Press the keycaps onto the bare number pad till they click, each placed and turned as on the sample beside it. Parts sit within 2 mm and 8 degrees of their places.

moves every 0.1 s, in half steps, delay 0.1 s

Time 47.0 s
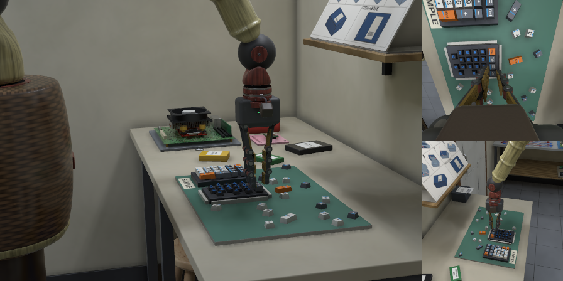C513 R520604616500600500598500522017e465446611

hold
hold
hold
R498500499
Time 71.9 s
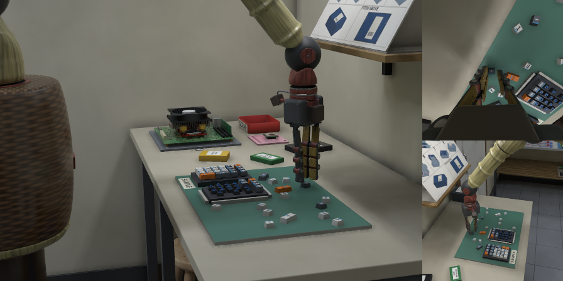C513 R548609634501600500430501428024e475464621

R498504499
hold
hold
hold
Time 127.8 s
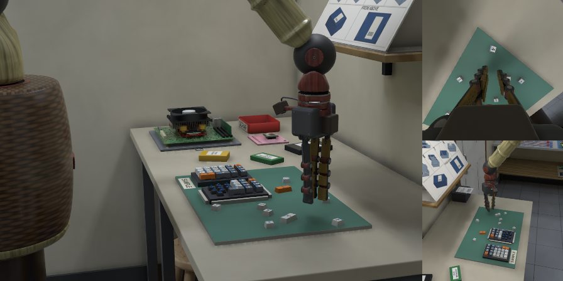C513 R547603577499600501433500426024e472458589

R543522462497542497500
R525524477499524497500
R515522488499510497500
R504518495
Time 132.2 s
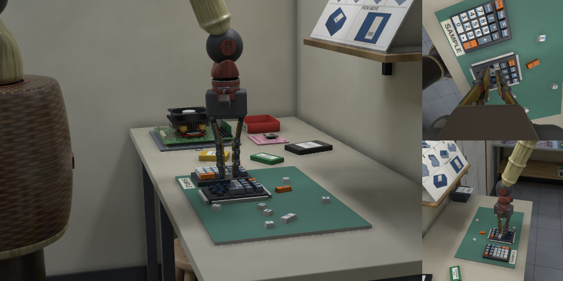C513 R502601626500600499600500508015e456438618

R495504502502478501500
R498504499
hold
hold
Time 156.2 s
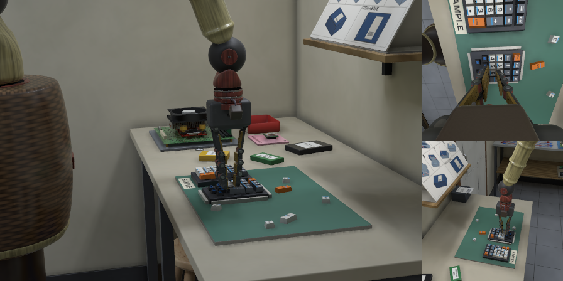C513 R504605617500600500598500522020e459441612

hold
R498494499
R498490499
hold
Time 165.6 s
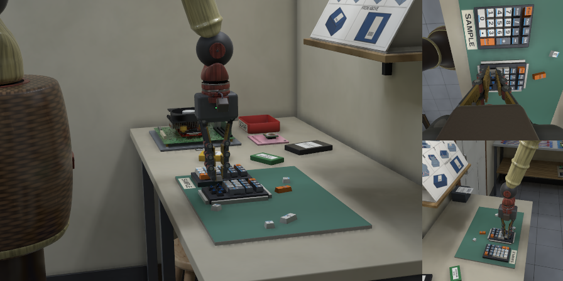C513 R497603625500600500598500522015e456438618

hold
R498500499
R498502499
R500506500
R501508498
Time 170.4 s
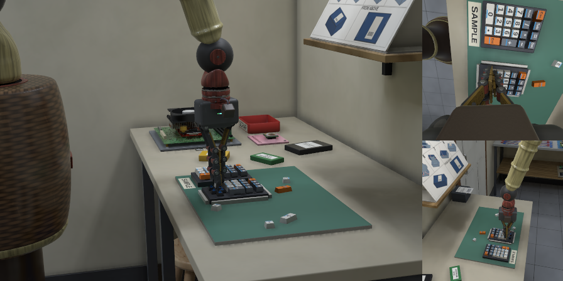C513 R497606625500600500593500536000e458441618

hold
hold
R498514499501500498518
R498502499
R498486499
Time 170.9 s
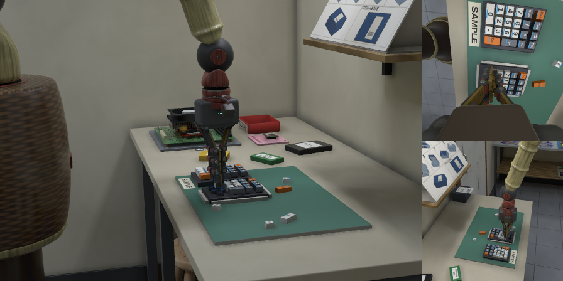C513 R497606625500600500593500536000e458441618

R498474495501498498500
R495472471501486498500
R491482440500470500500
R492492406500450500500
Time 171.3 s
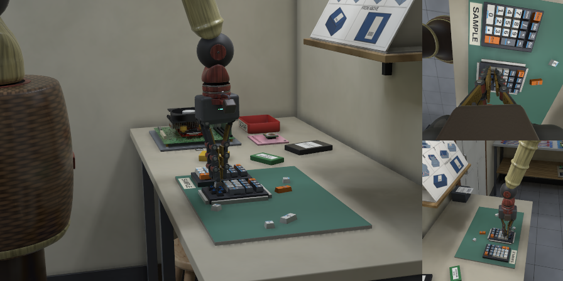C513 R497603624500600500592500540012e456438617

R493498390500436500500
R493504396500434500500
R494508418500440500500
R496516450498460499500
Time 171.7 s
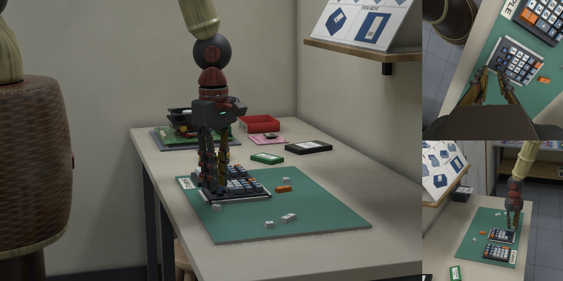C513 R496603602500600501565499576024e456437601

R498522476498482499500
R496526492497494501500
R496524499
R497520501
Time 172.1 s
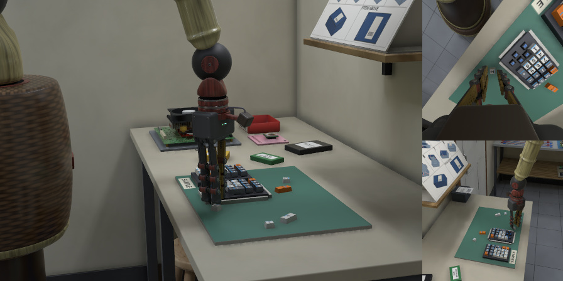C513 R496608596500600500554500584024e459442598

R497512501
R498504499
hold
hold
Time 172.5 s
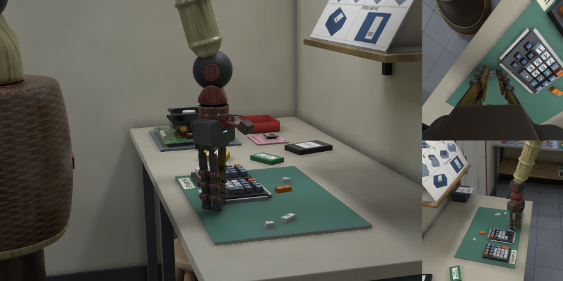C513 R496611596500600500554500584024e460443598

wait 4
R497496503
hold
hold
hold
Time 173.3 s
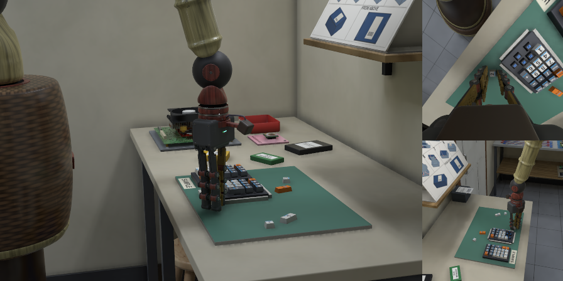C513 R496611597500600500554500584024e459443599

R498498499500500500489
hold
hold
R497496501
hold
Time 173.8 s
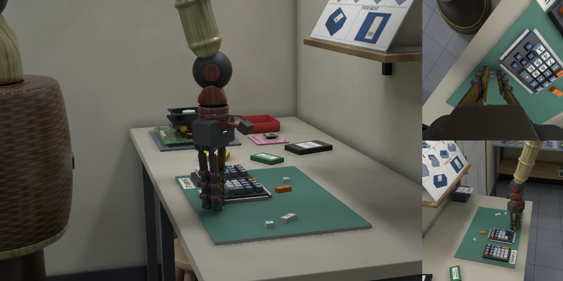C513 R496611597500600500554500584015e460443599

hold
R497492501
R497480501501504498500
R499466504501510498500
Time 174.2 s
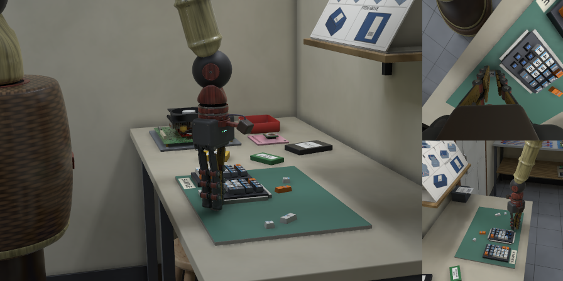C513 R496609597500600500555500584015e459442599

R499456508500522500500
R500458513500534500500
R501468517500548500500
R500482523500562500500
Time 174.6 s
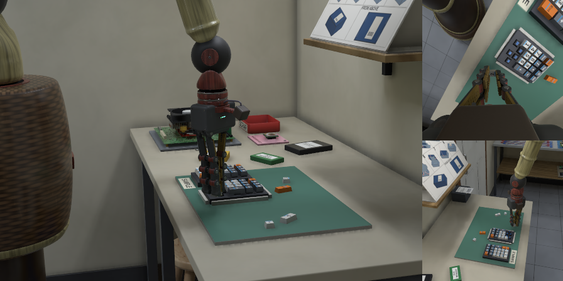C513 R496602599501600500569500573015e456437600

R502490526500574500500
R502496526500584500500
R501496528502592501500
R500496530502600501500
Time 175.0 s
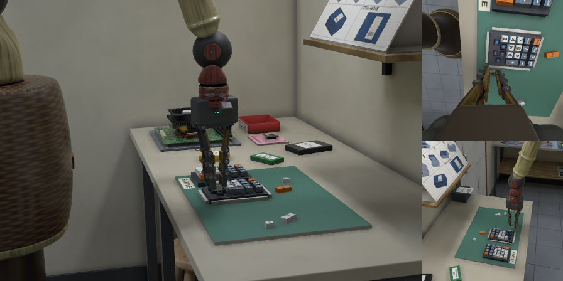C513 R497601604500600500596500526015e455436603

R500496530500606500500
R501498528500612500500
R501498528500616500500
R502498526500618500500
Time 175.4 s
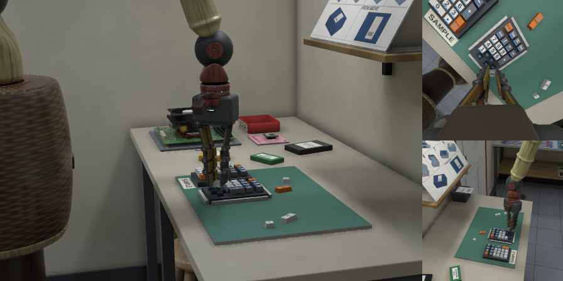C513 R497601610500600500588500453015e455436607

R502496526500620500500
R500496523503620499500
R499496521503618499500
R500498519500616500500
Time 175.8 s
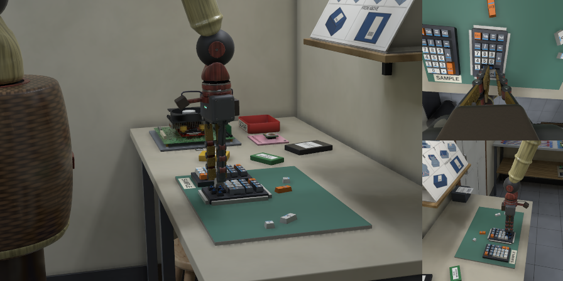C513 R498601615500600500523500403015e455436611

R501498517500612500500
R501498517500608500500
R499496515502602501500
R499496510502592501500
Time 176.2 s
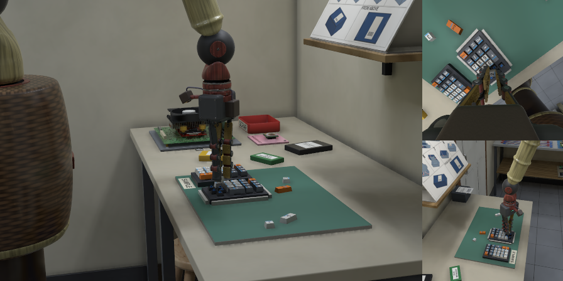C513 R498601619500600500441500420015e455437614

R498496506501584498500
R499498504500574500500
R499498504500562500500
R499500504500548500500
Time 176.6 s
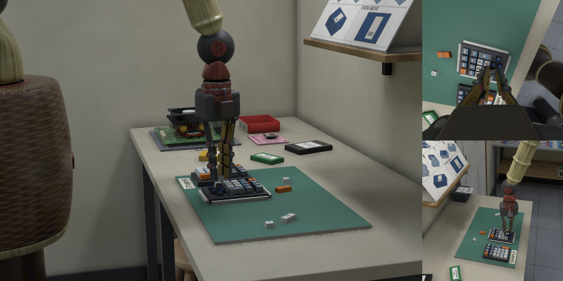C513 R498601621500600500408500461015e455437614

R499502502500534500500
R498504499500522500500
R498504499
hold
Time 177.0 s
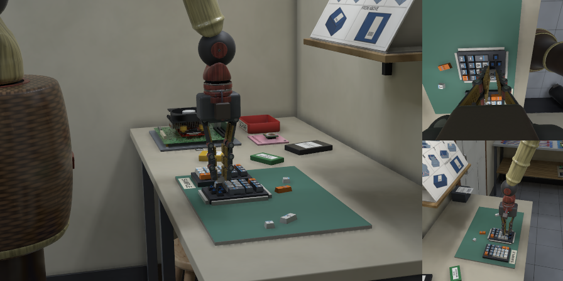C513 R498602621500600500402500478015e455437615

R498500499
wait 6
R499496497
hold
hold
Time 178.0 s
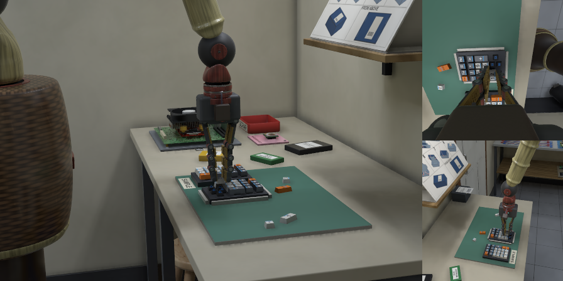C513 R498603621500600500403500478015e456438615

hold
R496500499
R496504499
R498506499
R500508500
R498508499
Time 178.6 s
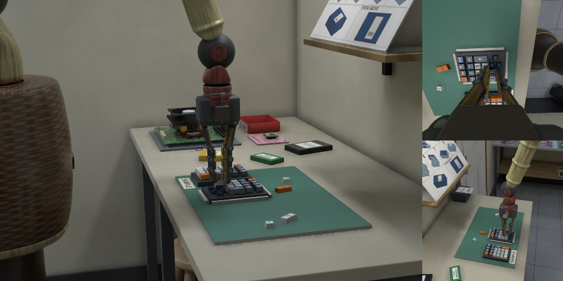C513 R498604621500600500403500478015e457439615

R496506499
R499500497501502498500
hold
hold
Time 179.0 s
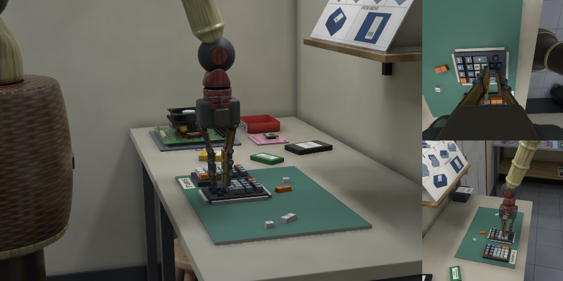C513 R498605621500600500402500478015e457440615

hold
R498498499500500500505
hold
hold
hold
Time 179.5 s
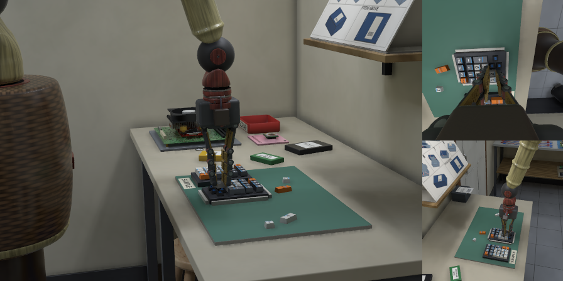C513 R498605621500600500402500479019e457440615

hold
hold
R500496500
R500492500
